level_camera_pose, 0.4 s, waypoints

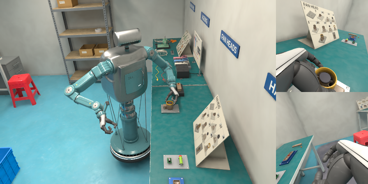R -213 898 1074, 81 50 -31, -36 0 -93, 17, tips 17 24 106, 17 69 107, 7 44 74. L 203 976 1491, -53 65 -54, -72 -1 70, 42, tips 16 -7 124, 16 -85 125, 6 -43 66. Base. Camera 1045, -3 50 87, 100 7 0
R447724518581550469464500407017t500500500i500500500m500500500 L551744623447565446428499570042t500500500i500500500m500500500 B500500500

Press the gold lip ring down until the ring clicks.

R447724519 L551741623447565445428500569035t499494500i499505500m500500508
